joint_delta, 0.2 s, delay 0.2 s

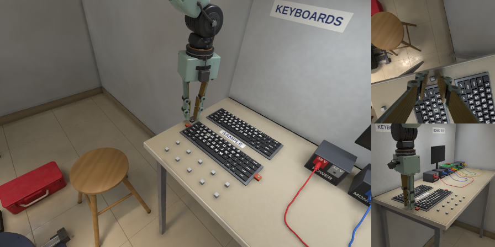R joints 14 61 71 -1 48 -82, 965 -237 36, -1 -1 -100, 93 -37 -1, 29. Torso joints 210. Base. Camera 506 -639 495, 56 52 -65, 73 -68 8

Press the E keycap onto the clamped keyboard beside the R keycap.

R502504507505484495500 B500500500
